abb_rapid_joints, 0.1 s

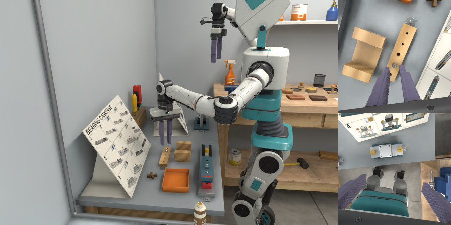R joints 140 20 -92 98 -41 98 -99, 302 -38 387, 0 0 -100, 0 -100 0, 128. L joints 45 71 -41 101 -102 98 -23, 423 430 69, 0 0 -100, 72 70 0, 22. Torso joints 385. Base. Camera -16 1461 623, 35 -87 -34, -93 -37 -2
T_ROB_R: MoveAbsJ [140.2,19.7,-91.8,97.5,-40.9,98.1,-99.3], vmax, fine, tool0;
T_ROB_R: g_MoveTo 128.0;
T_ROB_L: MoveAbsJ [44.9,71.1,-40.8,101.2,-102.2,97.8,-22.6], vmax, fine, tool0;
T_ROB_L: g_MoveTo 22.3;
Set_torso [384.7];
Set_base [0.0,0.0,0.0];

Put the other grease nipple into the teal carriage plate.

T_ROB_L: MoveAbsJ [43.8,70.5,-41.7,100.6,-103.1,96.5,-24.9], vmax, fine, tool0;
